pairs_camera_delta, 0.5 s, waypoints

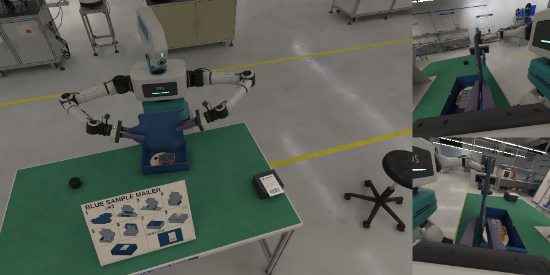R -355 -13 1444, 94 15 31, 12 70 -70, 28. L -155 -51 1439, -93 34 17, -14 -71 69, 7. Base. Camera 1182, -1 -69 -72

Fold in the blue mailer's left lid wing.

R: position x=-91 y=-16 z=-29 rotation rx=-0.2 ry=+0.0 rz=+0.0 | L: position x=+0 y=+0 z=+0 rotation rx=+0.1 ry=+0.3 rz=+0.2 grip=-1 | base forward=+0 left=+0 turn_left=+0.0
